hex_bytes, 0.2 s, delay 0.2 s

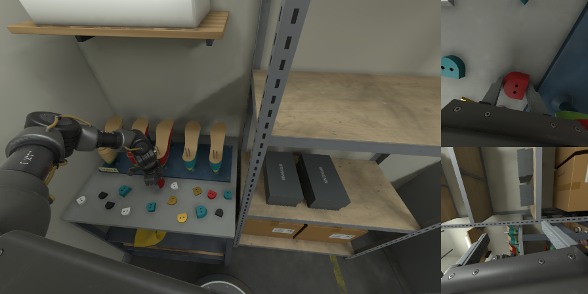R 215 773 -106, 14 -10 98, 14 99 8, 110. L -308 736 443, 0 100 0, -6 0 100, 48. Base. Camera 748, 0 73 69, 100 0 0

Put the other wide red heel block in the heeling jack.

8008008008008008000008017FA5BD800800800993800800800
